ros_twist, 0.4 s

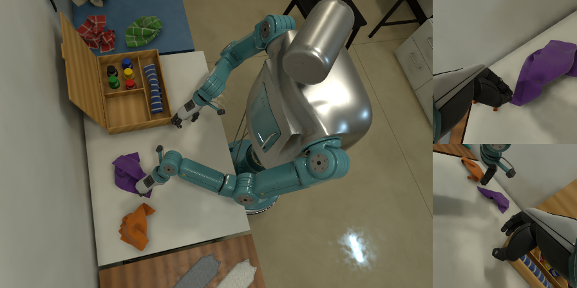R 386 -116 127, 0 1 -100, 98 18 0, 44, tips 15 17 124, 21 76 125, 4 77 125. L 585 106 54, 0 0 -100, -93 -37 0, 0, tips 14 -42 124, 22 -51 126, 4 -49 125. Base. Camera 531 404 1275, -20 -33 -92, -96 23 12

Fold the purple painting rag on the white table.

right_twist: {linear: {x: 0.000, y: 0.000, z: 0.000}, angular: {x: 0.00, y: 0.00, z: 0.00}}
right_gripper: {position: 0.045}
right_thumb: {thumb_x: 0.000, thumb_y: 0.000, thumb_z: 0.000}
right_index: {index_x: 0.000, index_y: 0.000, index_z: 0.000}
right_middle: {middle_x: 0.000, middle_y: 0.000, middle_z: 0.000}
left_twist: {linear: {x: -0.001, y: -0.016, z: -0.003}, angular: {x: 0.00, y: 0.00, z: 0.30}}
left_gripper: {position: 0.034}
left_thumb: {thumb_x: -0.001, thumb_y: 0.064, thumb_z: 0.006}
left_index: {index_x: 0.001, index_y: -0.059, index_z: 0.002}
left_middle: {middle_x: 0.000, middle_y: -0.041, middle_z: -0.002}
cmd_vel: {linear: {x: 0.000, y: 0.000}, angular: {z: 0.000}}
